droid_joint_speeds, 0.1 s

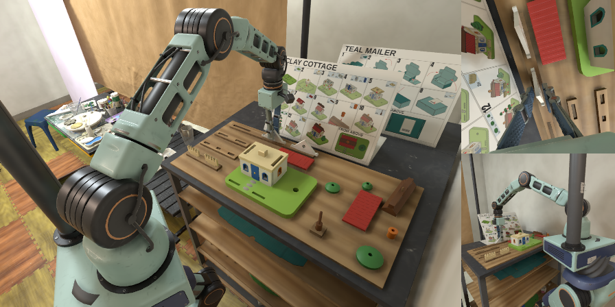R joints -30 55 2 65 -1 60 101, 575 329 56, 0 0 -100, -93 -36 -1, 24. Torso joints 310. Base. Camera 113 -353 598, 30 74 -61, 89 -45 -11

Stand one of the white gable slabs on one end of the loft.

[0.00, 0.00, 0.00, -0.01, 0.00, 0.01, 0.00, 1.00, 0.000, 0.000, 0.000, 0.00]
